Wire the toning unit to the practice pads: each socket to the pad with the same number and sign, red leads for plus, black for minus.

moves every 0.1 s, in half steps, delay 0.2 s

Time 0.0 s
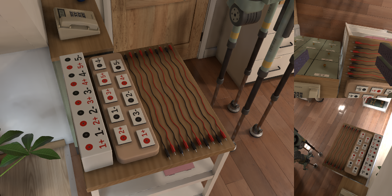C549 R546671560500600500545500411120e591653626

hold
B500501500
B501505498
B501511496
B502517494
B503522493
B504526492
B504530490
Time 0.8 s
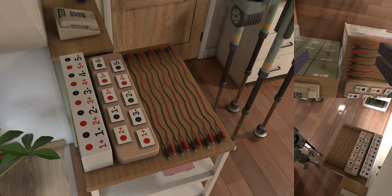C549 R548671558500600500544500410120e593653623

B505534489
B505537488
B506540487
B506543485
B506543485
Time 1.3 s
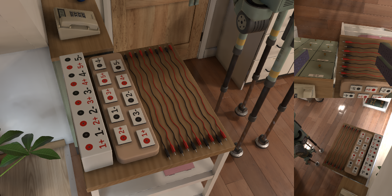C549 R552671547500600500541500409120e600653610

B506544485
B506544486
B506544486
B506541486
B506539486
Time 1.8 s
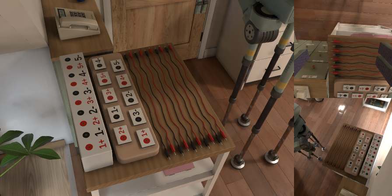C549 R558671532500600500536500407120e609653592

B505536488
B505533489
B504529491
B503524492
B502519494
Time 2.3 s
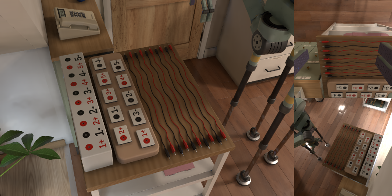C549 R562671518500600500531500405120e616653576

B502514495
B502510497
hold
hold
hold
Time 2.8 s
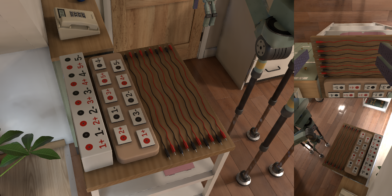C549 R564671511500600500529500404120e620653568

hold
hold
R492498494494502499500
R479498488484506497500
R460496476470514492500
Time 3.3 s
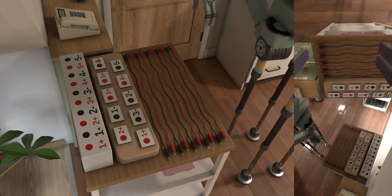C549 R564671511500600500529500404120e619653568

R445496467461524488500
R438494463460532485500e465512494
R440496464466538483500
R447496467474542481500
R450496469477544480500
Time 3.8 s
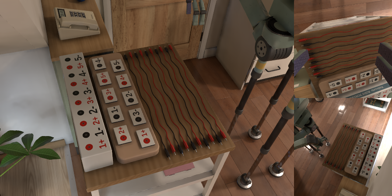C549 R553670504506596473512473404120e612656567

R451496472479546479500
R455496474480546477500e488494492
R459496475481546475500e495490493
R462494477482544478500
R461492479479546479500
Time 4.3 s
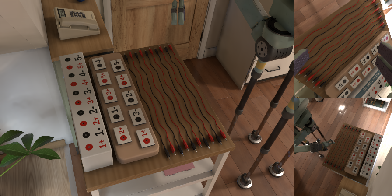C549 R540669496509587451468456416120e606656564

R461492479479546479500
R461492479477546480500
R460490476475544483500
R458488477473546487500e517506511
R455488478474546490500e522502510
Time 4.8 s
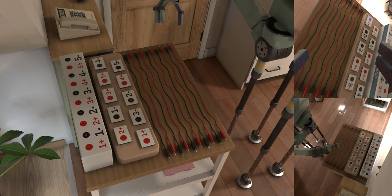C549 R529667491501575433429454447120e605656564

R450486476473546491500e518504509
R442484472471548495500e517500506
R439484470476544499500
R441484471480538504500
R452488475487528505500
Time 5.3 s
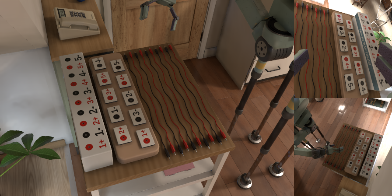C549 R516663484477557421411455493120e609657566

R470494483493518505500
R486496491
R495498497499502502500
hold
R500502500
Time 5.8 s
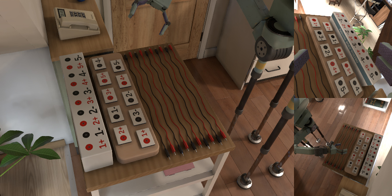C549 R506661479458548423413453517120e609655565

hold
hold
R502504487495502496460
R506510470489506490460
R513522442477510480460
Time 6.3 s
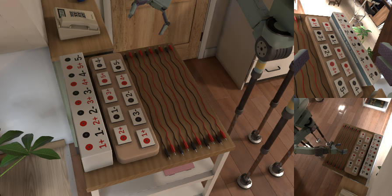C549 R506661478458548423413453517120e609655565

R517530419464514474460e496504500
R517536406458518473460e493508501
R517538401456522472460
R517540401455522474460
R517542397453522473460
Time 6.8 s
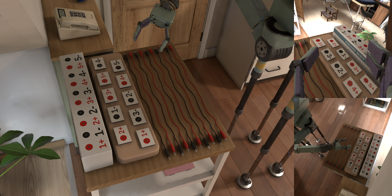C549 R509668460457534416410479538086e608656565

R515544396455526474460
R516542399457528475460
R519542396461532474464e425470439
R519542398467536473500e409476422
R519540402476542471500e399480402
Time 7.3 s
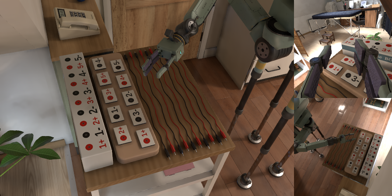C549 R513679433444512418421519558040e597655560

R519538411486546469500e395494391
R519532425501548467500e406490378
R519528434509546464500e418490371
R517520446515544465500e431498373
R515516456517542464500e439514379
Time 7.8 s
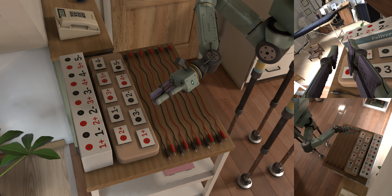C549 R518688410420520444457545578018e572652535

R516516463517540461500e446528383
R514516467515538460500e455536387
R512514470513538460500e468524391
R513514473512538457500
R512512475508538457500
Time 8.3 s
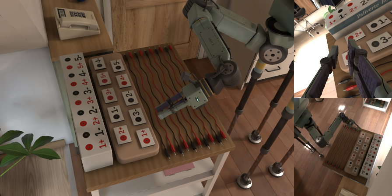C549 R522693400419554479503540591018e557656505

R511512477503538457500
R510514478500538458500
R510514478496538458500
R511514477493538459500
R509514478490536462500e506504456
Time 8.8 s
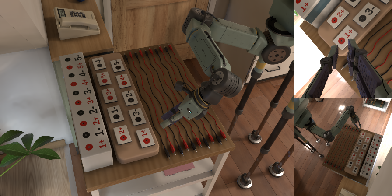C549 R525696393444583506548526584018e554659481

R508514479485538462500e508494470
R508514479483540463500e503506475
R508516479481540466500e499516484
R508518479480538468500e498512499
R506518483478536472500e495512511
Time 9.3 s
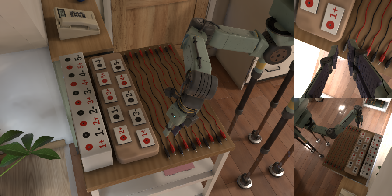C549 R527700388480598509580511559018e555662469

R503516488478532476500
R503512495486522484500
R502508496491514491500
R501504498495506496500
hold
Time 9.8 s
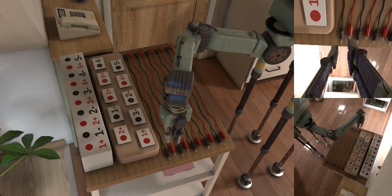C549 R529704384501600495594500533018e553666470

hold
hold
R497516505
R494536513497498501500
R489558519496496500500
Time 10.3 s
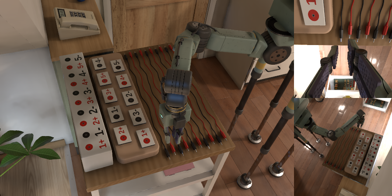C549 R529704384503600494595500532018e553667471

R489572519496494500500e488536534
R491574514498494499500
R496566509498496499500
R498548504
R499532502
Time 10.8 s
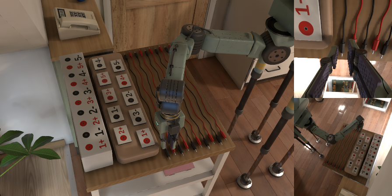C549 R526720388503600491593500536018e550675478

hold
hold
R500500500
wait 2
R500504500
R500506500
